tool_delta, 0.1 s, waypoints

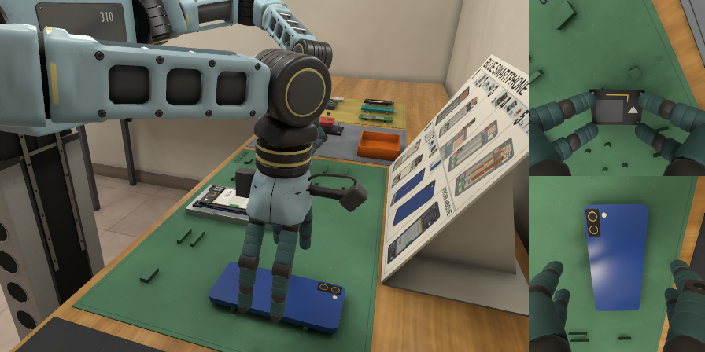R 22 296 372, 0 100 0, -32 0 -95, 112, tips 19 -66 131, 19 66 131, -19 66 131, -19 -66 131. L 73 322 793, -12 99 -10, 77 16 61, 38, tips 19 27 112, 19 -27 112, -19 -27 112, -19 27 111. Base. Camera 349, 1 42 91, 100 -2 0

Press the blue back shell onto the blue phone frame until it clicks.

R500501500500499500500i500500500m500499500r500500500 L450431481493504622485t500495498i500506497m500506497r500493497 B501500500
